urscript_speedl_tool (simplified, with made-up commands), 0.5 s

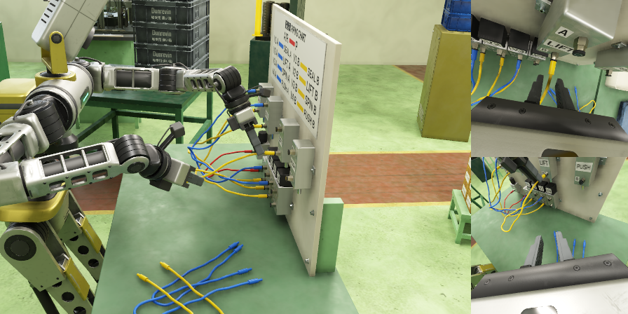R -82 490 1012, 51 55 66, 79 0 -62, 26. L 80 513 1251, 44 88 -19, 9 -25 -96, 25. Base. Camera 758, 1 39 92, 100 -3 0

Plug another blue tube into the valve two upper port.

right: speedl(in_tool([-0.107, 0.073, 0.202, -0.04, -0.57, 0.03]), a=5)
right: rq_move(194)
left: speedl(in_tool([-0.003, -0.010, -0.076, -0.01, 0.01, 0.02]), a=5)
left: rq_move(196)
set_base([0.000, 0.000, 0.000])
